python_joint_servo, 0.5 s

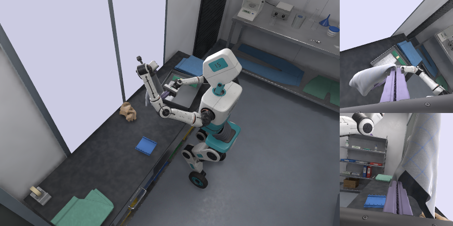R joints 57 16 -66 92 129 -26 -68, 452 207 224, 1 100 6, 100 -1 -1, 2. L joints 120 41 -56 52 120 -111 25, 483 232 524, 21 -72 -66, -36 -68 63, 2. Torso joints 252. Base. Camera -290 1231 1639, 33 -53 -78, -81 -58 6
right.servo_j([0.994, 0.286, -1.156, 1.598, 2.258, -0.447, -1.182])
right.gripper.move(0.002)
left.servo_j([2.098, 0.712, -0.984, 0.916, 2.093, -1.937, 0.437])
left.gripper.move(0.002)
torso.move(0.252)
base.move(0.000, 0.000, 0.000)

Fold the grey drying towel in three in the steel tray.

right.servo_j([1.297, 0.453, -1.449, 1.857, 2.141, -0.181, -0.803])
right.gripper.move(0.001)
left.servo_j([2.064, 0.761, -0.952, 0.919, 2.090, -1.955, 0.295])
